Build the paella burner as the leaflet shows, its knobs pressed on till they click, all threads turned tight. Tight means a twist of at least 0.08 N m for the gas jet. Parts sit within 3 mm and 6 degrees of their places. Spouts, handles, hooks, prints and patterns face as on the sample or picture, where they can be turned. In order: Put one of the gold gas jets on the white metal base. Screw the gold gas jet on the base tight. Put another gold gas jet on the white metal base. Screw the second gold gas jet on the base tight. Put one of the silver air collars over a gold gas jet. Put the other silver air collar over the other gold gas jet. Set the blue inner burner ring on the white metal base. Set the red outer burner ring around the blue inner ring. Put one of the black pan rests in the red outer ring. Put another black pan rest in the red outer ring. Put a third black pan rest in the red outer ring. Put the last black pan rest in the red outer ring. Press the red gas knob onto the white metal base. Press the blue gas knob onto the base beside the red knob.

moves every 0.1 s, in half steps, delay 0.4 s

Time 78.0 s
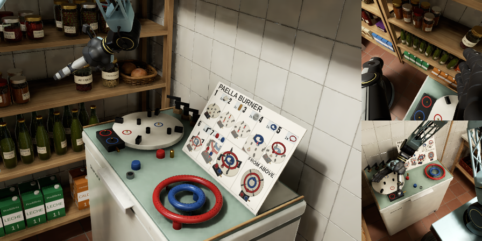C528 R413618564430558541548496588152t500408676i530590678m500590678r470590678e430487470

hold
R504500499499500498500t500503500i500497500m500497500r500497500
R511502496498502491500t500507500i500493500m500493500r500493500
R522506493494506480500t500510500i500490500m500490500r500490500
R536510488492508471500t500510499i500490499m500490499r500490499
R547514484489512460500t500509499i500490499m500490499r500490499
R557518483487514452500t500507500i500490500m500490500r500490500
R562520482486516447500t500507500i500490500m500490500r500490500
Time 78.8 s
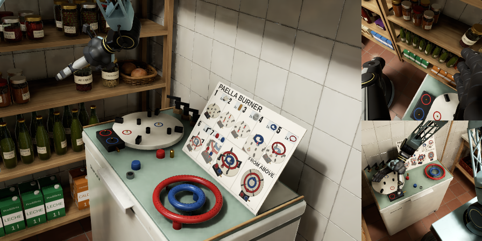C528 R415619564434563541549494587144t500415677i530582679m500582679r470582679e427486469

R562520480486516445500t500507500i500490500m500490500r500490500
R564522480488518446500t500507500i500489500m500489500r500489500
R564522480490518446500t500508499i500489500m500489500r500489500
R568522481491516451500t500508499i500489500m500489500r500489500
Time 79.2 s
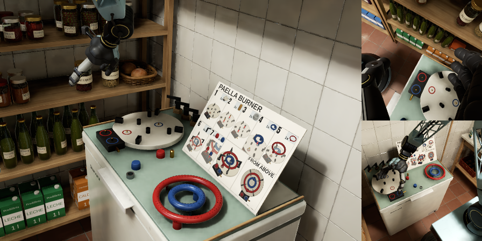C528 R428623560463584540554485582119t500426676i530568678m500568678r470568678e415478468

R572524480491514459500t500509499i500489500m500489500r500489500
R579528479491514469500t500509500i500489500m500489500r500489500
R584530476492514480500t500510500i500488500m500488500r500488500
R588532475493512486500t500511500i500488500m500488500r500488500
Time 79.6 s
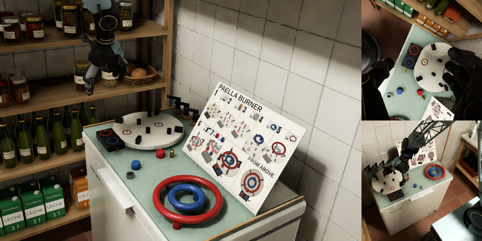C528 R440627556494593537556472578099t500434676i530556678m500556678r470556678e404474469

R591534472494512490500t500510500i500488500m500488500r500488500
R592534474491512494500t500510500i500488500m500488500r500488500
R592534474488510499500t500511500i500489500m500489500r500489500
R592532476484510507500t500512500i500490500m500490500r500490500
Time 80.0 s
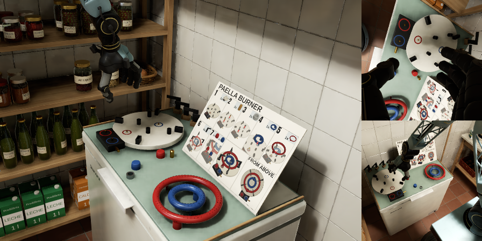C528 R459634551512594531559468574071t500446676i530540678m500540678r470540678e404476475

R594532477481510510500t500512500i500495500m500495500r500495500
R594532477478510513500t500512500i500496500m500496500r500496500
R592532476478510513500t500512500
R587530477478510513500t500501500i500499500m500499500r500499500e546564558
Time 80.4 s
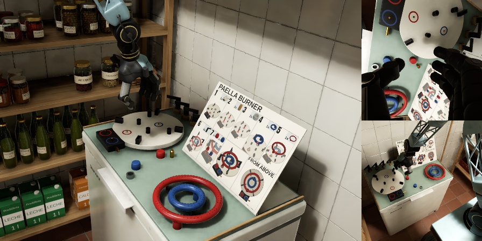C528 R475640547513596524563473573049t500456676i530529678m500529678r470529678e411483483

R579526479481508512500t500507498i500495499m500495499r500495499
R559522487484506508500t500502500i500499500m500499500r500499500
R539514491488504506500t500504500
R522506493t500503501
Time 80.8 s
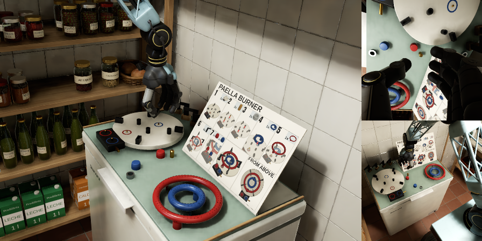C528 R494646542505599509570490571033t500468676i530525678m500525678r470525678e421495494

R509502498498502500500t500507498i500497499m500497499r500497499
Rt500516494i500492497m500492497r500492497
R498500500500500500500t500500501i500501500m500501500r500501500
Rt500496502
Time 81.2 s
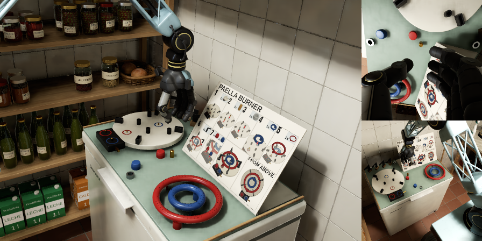C528 R503650540500600500572500569029t500471676i530523678m500523678r470523678e427503499

hold
R500500500500502500500
R500504502500510500500
R500510502500522500500
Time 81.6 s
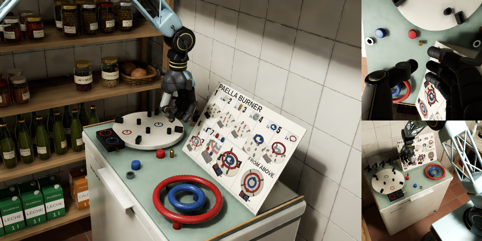C528 R503650539500600500573500569022t500477675i530522677m500522677r470522677e427503499

R498520500500542500500
R496530499500560500500
R496538499500578500500
R498540501500586500500
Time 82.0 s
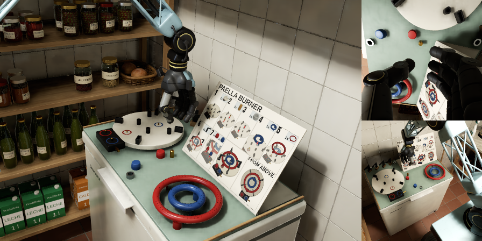C528 R503651540500600500579500561026t500474676i530524678m500524678r470524678e427503500

R498542500500592498500
R496542501500592498500
R496542499500592498500e480540549
R496542501500592500500e480542549
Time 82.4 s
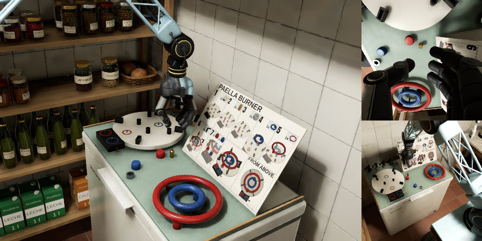C528 R502657540499600500598501519026t500474676i530524678m500524678r470524678e425509507

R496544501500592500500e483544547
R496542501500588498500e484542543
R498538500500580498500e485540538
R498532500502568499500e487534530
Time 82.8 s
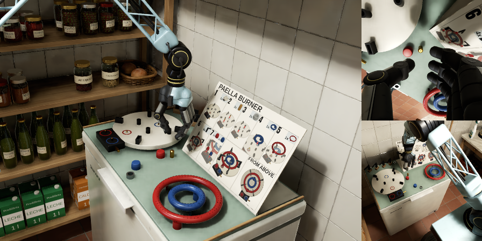C528 R502666540500600500590500456027t500474676i530524678m500524678r470524678e422516517

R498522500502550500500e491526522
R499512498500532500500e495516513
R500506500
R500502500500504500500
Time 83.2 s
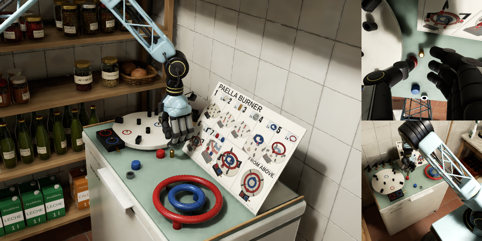C528 R501674540500600500553500415027t500474676i530524678m500524678r470524678e419524525

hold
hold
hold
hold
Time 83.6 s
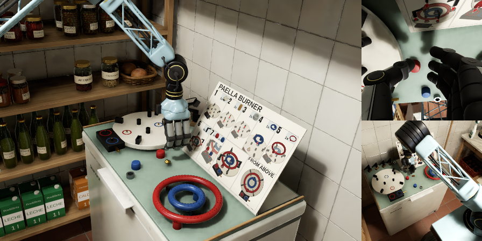C528 R501676540500600500539500408027t500474676i530524678m500524678r470524678e418527526

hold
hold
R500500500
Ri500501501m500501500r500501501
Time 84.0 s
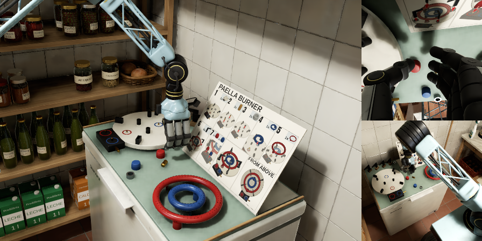C528 R501676540500600500540500408027t500474676i530524678m500524678r470524678e418526526

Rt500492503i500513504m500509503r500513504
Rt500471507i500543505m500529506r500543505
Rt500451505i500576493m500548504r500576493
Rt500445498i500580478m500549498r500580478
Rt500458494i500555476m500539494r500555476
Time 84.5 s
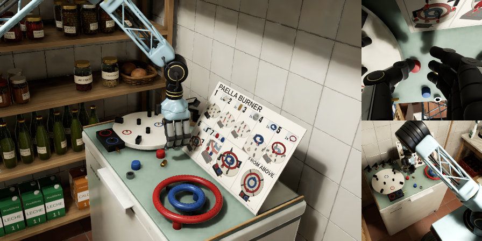C528 R501676540500600500540500408030t500472676i530527679m500526678r470527679e418527526

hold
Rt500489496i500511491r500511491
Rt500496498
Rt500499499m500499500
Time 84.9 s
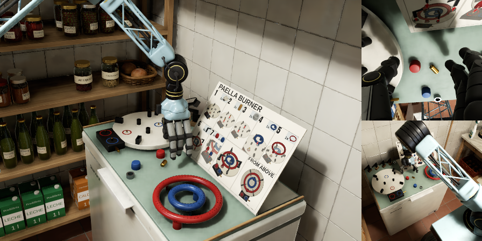C528 R501676540500600500540500408140t500418680i530614666m500581681r470614666e418527526

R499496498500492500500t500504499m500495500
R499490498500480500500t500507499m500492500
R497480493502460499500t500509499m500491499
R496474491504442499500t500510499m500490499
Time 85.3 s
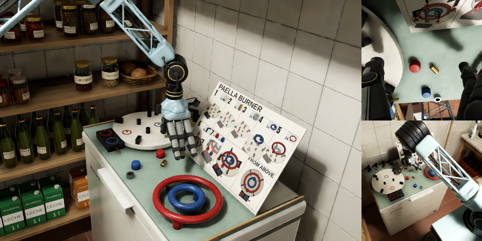C528 R501676540500600500540500408152t500409677i530624658m500590678r470624658e418527526

R495466486504426499500t500509500m500490500
R493464486504414499500t500508500m500490500
R495466486504408499500t500506500m500490500
R493476486504406499500t500506500m500489500e528458443
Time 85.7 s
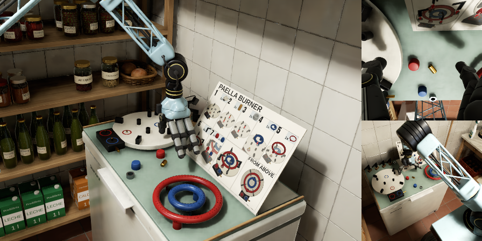C528 R500673539500600501557501417139t500417676i530625657m500580678r470625657e420521522

R495486486505408497500t500507500m500489500e529466445
R493494486505408495500t500508499m500489500e534472444
R493498484505408495500t500508499m500489500e536476441
R493498484507406496500t500508500m500489500e539480439
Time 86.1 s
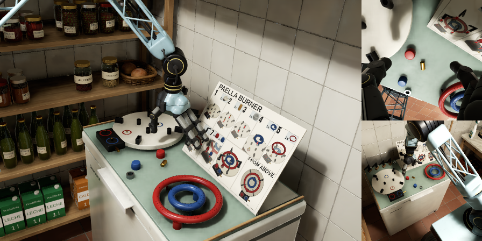C528 R499666537500600504593502464117t500426676i530625657m500567678r470625657e425511510

R493500486505406495500t500508500m500489496e539482439
R493500486506408493500t500509500m500488490e539484439
R493500486506408491500t500510500m500489486e537486439
R495500485508408492500t500510500m500490487e535488436
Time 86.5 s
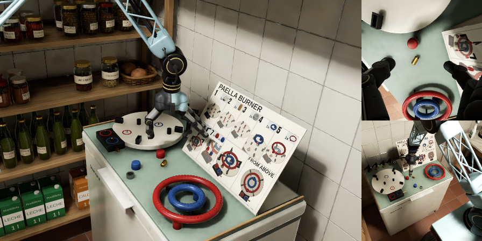C528 R498665534499600508596499528095t500435676i530625657m500553678r470625657e432506499

R493500486506408491500t500509498m500491492e535492436
R495500486507408489500t500510493m500490496e536494434
R493500486507408487500t500511488m500491499e535494436
R493504486509408488500t500511484e535500436
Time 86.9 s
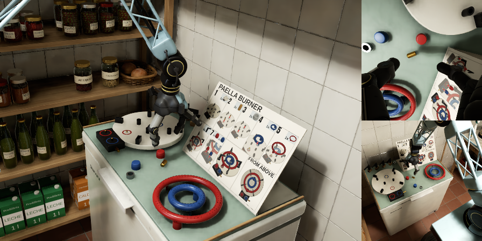C528 R496665531498599511559492580069t500445676i530625657m500537666r470625657e439503487

R493514486507408487500t500510488e541508438
R493528486508408485500t500509494m500499500e547520441
R493542486508408485500t500507498
R493556486508410485500t500506500
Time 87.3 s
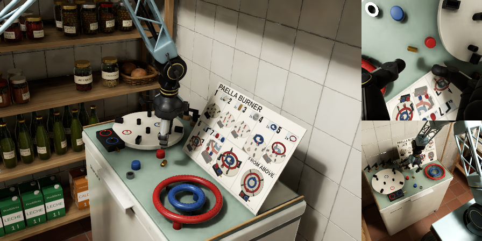C528 R495665529498599515498485599044t500459667i530625657m500526660r470625657e446502474

R495560486508418485500t500494503m500498499
R494556488508428485500t500503501m500500499
R496540493507448489500m500501500
R497526497504466493500
